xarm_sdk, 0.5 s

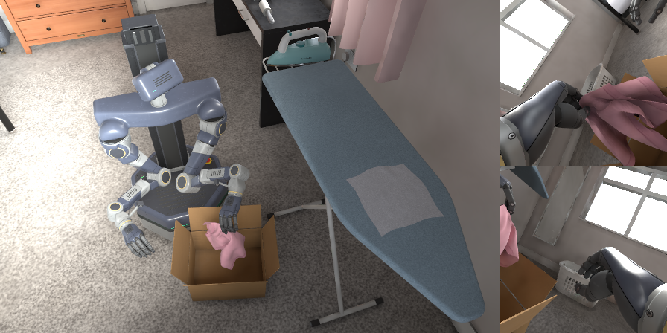R 488 -176 435, 64 42 -64, 66 12 74, 18, tips 15 30 124, 21 63 126, 4 63 125, -12 64 122, -28 66 109. L 524 155 492, 53 -4 -85, -61 67 -41, 0, tips 22 -51 120, 20 -67 124, 6 -46 125, -12 -53 122, -27 -55 109. Camera 1286 5 1821, -61 19 -77, 30 95 0
right.set_servo_cartesian([487.7, -176.0, 435.3, 130.8, -11.5, 113.7])
right.set_gripper_position(157)
right.move_thumb(15.1, 30.4, 124.4)
right.move_index(21.0, 63.4, 125.5)
right.move_middle(4.1, 63.0, 125.3)
right.move_ring(-12.5, 64.0, 121.8)
right.move_little(-27.7, 66.2, 109.5)
left.set_servo_cartesian([523.7, 155.2, 491.9, -153.9, 19.2, -128.7])
left.set_gripper_position(0)
left.move_thumb(22.0, -51.1, 119.6)
left.move_index(19.8, -67.5, 124.5)
left.move_middle(5.7, -45.8, 125.0)
left.move_ring(-12.4, -52.9, 121.8)
left.move_little(-27.3, -55.2, 109.2)

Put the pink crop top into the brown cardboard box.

right.set_servo_cartesian([487.7, -175.9, 434.8, 130.8, -11.5, 113.7])
right.set_gripper_position(160)
right.move_thumb(15.1, 30.2, 124.4)
right.move_index(21.0, 63.7, 125.6)
right.move_middle(4.1, 62.8, 124.5)
right.move_ring(-12.5, 63.9, 121.8)
right.move_little(-27.5, 66.4, 109.5)
left.set_servo_cartesian([526.4, 153.1, 375.2, -168.5, 10.4, -144.1])
left.move_thumb(18.8, -66.7, 110.7)
left.move_index(20.1, -56.0, 120.9)
left.move_middle(4.7, -38.0, 120.4)
left.move_ring(-12.4, -53.5, 121.8)
left.move_little(-27.1, -55.7, 109.2)
